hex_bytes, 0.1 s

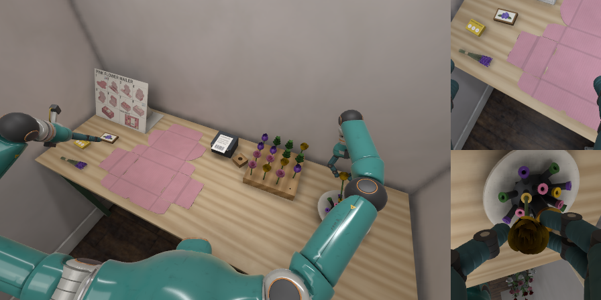R 462 705 455, 14 91 -38, 88 -29 -38, 28, tips 0 -23 145, 12 21 147, -12 23 146. L -539 512 502, -18 77 62, 97 23 -1, 126, tips 0 75 145, 12 -74 147, -12 -74 147. Base. Camera 898, -1 76 64, 100 2 0

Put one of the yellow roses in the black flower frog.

80080583F800800800E57800800800800800800800800800800800800800800800000800800800800800800800800800800800800
